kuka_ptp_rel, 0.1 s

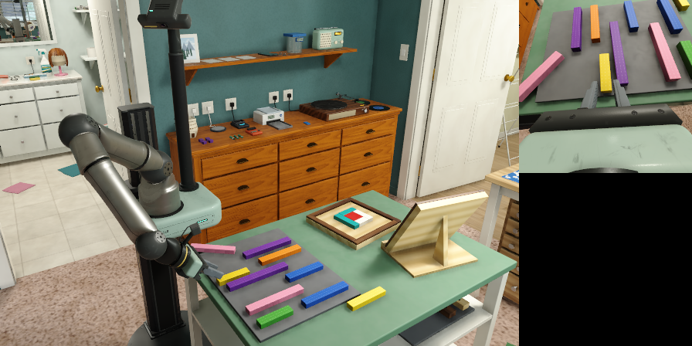R joints 58 51 49 114 16 44 61, 482 8 57, 2 75 -66, 100 -2 0, 28. Torso joints 538. Base. Camera 1395 -387 783, -79 47 -40, 52 86 -2

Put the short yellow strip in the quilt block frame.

PTP_REL {A1 -0.57, A2 0.66, A3 -0.31, A4 0.10, A5 -0.03, A6 -0.86, A7 -0.16}
